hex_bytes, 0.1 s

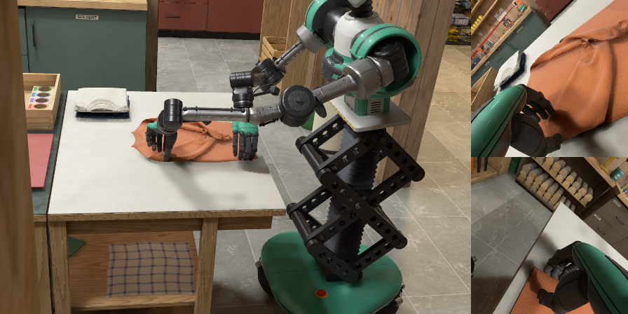R 109 840 1672, 0 100 2, 19 2 -98, 26, tips 15 26 124, 21 67 125, 4 67 125, -13 68 122, -28 71 109. L -137 836 1627, -8 99 11, 26 12 -96, 32, tips 15 -24 124, 21 -71 125, 4 -71 125, -13 -72 121, -28 -73 109. Base. Camera 855, 4 46 89, 100 -9 0

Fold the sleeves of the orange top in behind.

800800800800800800BDB7FF81F7FA8007F17FC8008008008007E08007FF7DA800800802805800800800A76800800800800800800800800800800800800800800800800800800
